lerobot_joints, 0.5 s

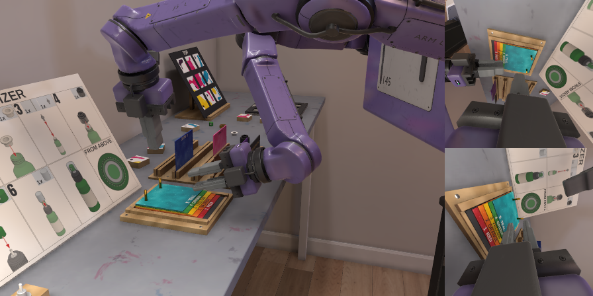R joints 96 1 49 105 -98 -130 99, 513 -61 933, 86 -40 -32, 29 -13 95, 20. L joints 109 -3 52 47 -6 -88 125, 594 -34 1028, -13 -27 -96, 91 -42 0, 0. Torso joints 791. Base. Camera 553 752 1273, -11 -94 -32, -99 11 -1
{"right_j1.pos": 96.4, "right_j2.pos": 1.5, "right_j3.pos": 49.3, "right_j4.pos": 104.8, "right_j5.pos": -98.0, "right_j6.pos": -129.9, "right_j7.pos": 98.9, "right_grip.pos": 22, "left_j1.pos": 108.7, "left_j2.pos": -2.5, "left_j3.pos": 52.3, "left_j4.pos": 47.5, "left_j5.pos": -6.1, "left_j6.pos": -88.1, "left_j7.pos": 125.3, "left_grip.pos": 0, "t1.pos": 791.3, "forward.pos": 0.0, "left.pos": 0.0, "turn_left.pos": 0.0}

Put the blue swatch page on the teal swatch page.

{"right_j1.pos": 105.3, "right_j2.pos": 28.0, "right_j3.pos": 59.1, "right_j4.pos": 119.2, "right_j5.pos": -99.3, "right_j6.pos": -105.8, "right_j7.pos": 68.0, "right_grip.pos": 26, "left_j1.pos": 108.8, "left_j2.pos": -2.4, "left_j3.pos": 52.3, "left_j4.pos": 47.7, "left_j5.pos": -6.1, "left_j6.pos": -88.1, "left_j7.pos": 125.3, "left_grip.pos": 0, "t1.pos": 790.9, "forward.pos": 0.0, "left.pos": 0.0, "turn_left.pos": 0.0}
